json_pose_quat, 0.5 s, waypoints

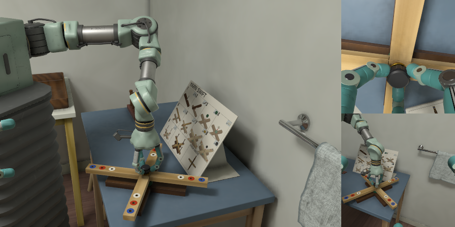R 390 -200 1168, 43 90 -7, 82 -42 -39, 142, tips 0 -82 147, 71 41 147, -71 41 147. L 462 224 864, 1 0 -100, -82 58 -1, 26, tips 0 21 146, 18 -10 145, -18 -11 146. Base. Camera 929 -554 1477, -40 82 -42, 89 45 2
{"right": {"position": [0.390, -0.200, 1.168], "rotation": [0.470, -0.684, -0.258, -0.494], "gripper": 0.142, "thumb": [0.000, -0.082, 0.147], "index": [0.071, 0.041, 0.147], "middle": [-0.071, 0.041, 0.147]}, "left": {"position": [0.462, 0.224, 0.864], "rotation": [0.003, -0.459, 0.888, -0.001], "gripper": 0.026, "thumb": [0.000, 0.021, 0.146], "index": [0.018, -0.010, 0.145], "middle": [-0.018, -0.011, 0.146]}, "base": [0.000, 0.000, 0.000]}

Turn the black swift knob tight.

{"right": {"position": [0.391, -0.200, 1.168]}, "left": {"position": [0.461, 0.225, 0.864], "gripper": 0.032, "thumb": [0.000, 0.025, 0.146], "index": [0.021, -0.012, 0.146], "middle": [-0.021, -0.012, 0.146]}}
